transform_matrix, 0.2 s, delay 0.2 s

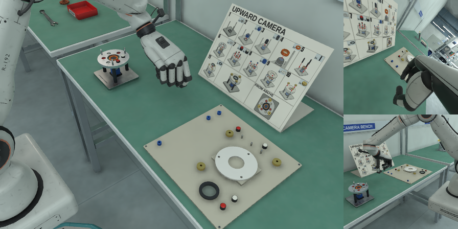R 654 70 83, 0 -8 -100, 14 -99 8, 13, tips 25 42 154, 24 91 157, 9 62 105, -14 57 94, -30 55 84. Camera 101 -565 720, 48 56 -68, 76 -65 0
matrix: 0.990 0.141 0.002 0.654 0.140 -0.987 -0.077 0.070 -0.009 0.076 -0.997 0.083; gripper: 0.013; thumb: 0.025 0.042 0.154; index: 0.024 0.091 0.157; middle: 0.009 0.062 0.105; ring: -0.014 0.057 0.094; little: -0.030 0.055 0.084

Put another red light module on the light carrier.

matrix: 0.982 0.189 0.016 0.681 0.190 -0.978 -0.086 -0.029 0.000 0.088 -0.996 0.068; little: -0.030 0.056 0.084
